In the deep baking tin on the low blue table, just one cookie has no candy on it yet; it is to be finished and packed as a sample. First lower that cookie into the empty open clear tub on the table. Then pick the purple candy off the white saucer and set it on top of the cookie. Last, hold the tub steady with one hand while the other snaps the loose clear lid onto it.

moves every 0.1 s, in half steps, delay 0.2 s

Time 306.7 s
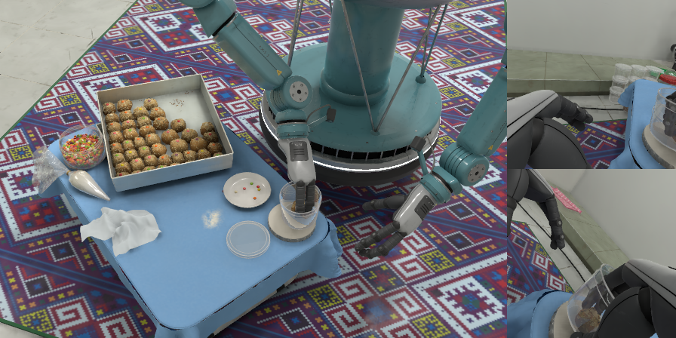C546 R530703421503598481508481402030t515524624i521568625m504570626e479610476 L561705408427566519525500597095t515508624i521398625m504398626e625613446

R499502498498492501500t501505500
hold
R500500500498498501500t501505499
R500500500500498500500
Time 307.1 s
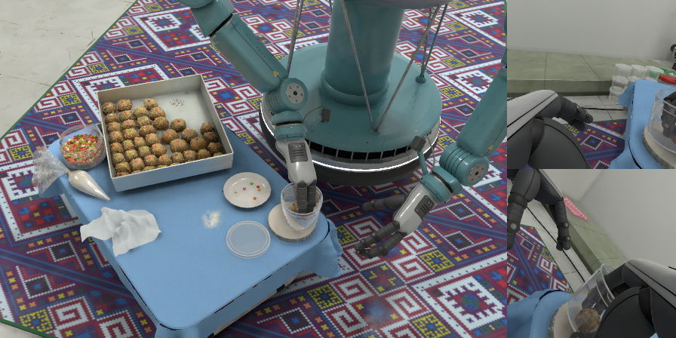C546 R529704420503598480515479403030t515524624i521568625m504570626e478610476 L561705408427566519525500597095t515508624i521398625m504398626e625613446

hold
R500500500
Rt500505499
hold
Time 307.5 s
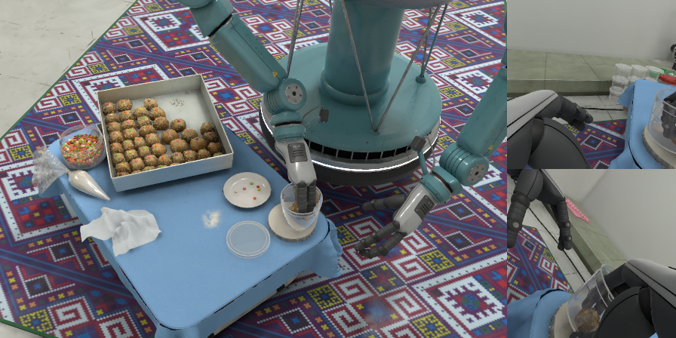C546 R529704420503598480516479403030t516524624i521568625m504570626e478610476 L561705408427566519525500597095t515508624i521398625m504398626e625613446

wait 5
R500502500
R500506500
R501508502
R500508500
R500508500
